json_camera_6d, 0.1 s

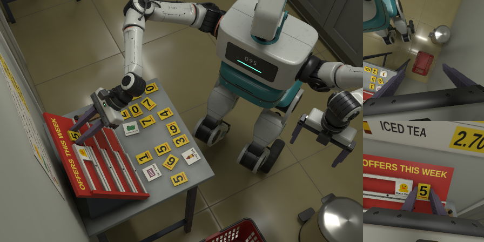R -339 45 1380, -74 60 30, -46 -78 43, 39. L 402 90 1284, -2 49 87, 83 49 -26, 128. Camera 1464, 2 -49 -87
{"right": {"position": [-0.339, 0.045, 1.380], "rotation": [-0.488, -0.181, -0.854, -0.462, -0.777, 0.429], "gripper": 0.039}, "left": {"position": [0.402, 0.090, 1.284], "rotation": [0.557, -0.716, 0.421, 0.830, 0.494, -0.259], "gripper": 0.128}}

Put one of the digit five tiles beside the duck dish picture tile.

{"right": {"position": [-0.341, 0.047, 1.382], "rotation": [-0.489, -0.180, -0.854, -0.462, -0.777, 0.428], "gripper": 0.054}, "left": {"position": [0.402, 0.091, 1.284], "rotation": [0.557, -0.716, 0.420, 0.830, 0.494, -0.259], "gripper": 0.128}}
